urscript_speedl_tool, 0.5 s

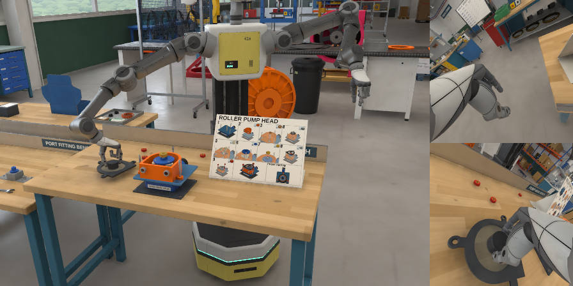R -503 734 1702, 0 100 0, 88 0 47, 29, tips 13 19 134, 15 80 135, 7 48 68, -11 46 61. L 655 478 1770, 0 100 0, -18 0 98, 24, tips 14 -23 134, 16 -79 135, 7 -47 80, -11 -44 72. Base. Camera 1638, -1 35 93, 100 2 0

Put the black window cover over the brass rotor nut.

speedl(in_tool([-0.047, 0.031, -0.188, 0.00, -0.01, 0.63]), a=5) # right
rq_move(221) # right
set_thumb([-0.002, -0.001, 0.000]) # right
set_index([0.000, 0.000, 0.000]) # right
set_middle([0.000, 0.000, 0.000]) # right
set_ring([0.000, 0.000, 0.000]) # right
speedl(in_tool([0.001, 0.001, -0.001, 0.00, 0.00, 0.00]), a=5) # left
rq_move(196) # left
set_thumb([0.000, 0.000, 0.000]) # left
set_index([0.000, 0.000, 0.000]) # left
set_middle([0.000, 0.000, 0.000]) # left
set_ring([0.000, 0.000, 0.000]) # left
set_base([0.000, 0.000, 0.000])
